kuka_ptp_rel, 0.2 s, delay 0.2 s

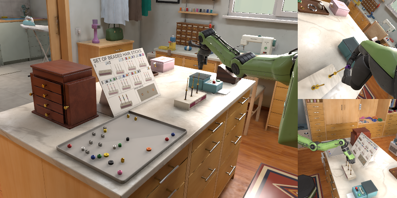R joints 64 48 41 -82 30, 543 -686 184, -4 0 -100, 34 -94 -2, 2, tips 18 34 106, 18 57 108, 6 45 64, -10 42 58. Torso joints 710. Base. Camera 172 731 551, 40 -84 -36, -89 -44 4

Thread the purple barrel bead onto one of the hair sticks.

PTP_REL {A1 0.06, A2 0.02, A3 -0.14, A4 0.09, A5 -0.04}
GRIP(0.0)
